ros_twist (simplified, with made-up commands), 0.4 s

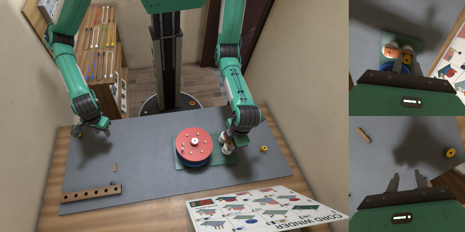R 389 -414 80, 0 1 -100, -53 -85 -1, 44. L 596 119 119, 0 0 -100, 100 -3 0, 25. Base. Camera 878 -198 851, -54 14 -83, 24 97 0

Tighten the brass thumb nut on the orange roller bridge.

right_twist: {linear: {x: 0.000, y: 0.000, z: 0.000}, angular: {x: 0.00, y: 0.00, z: 0.00}}
right_gripper: {position: 0.044}
left_twist: {linear: {x: -0.001, y: -0.001, z: 0.000}, angular: {x: 0.00, y: 0.01, z: -1.88}}
left_gripper: {position: 0.021}
cmd_vel: {linear: {x: 0.000, y: 0.000}, angular: {z: 0.000}}
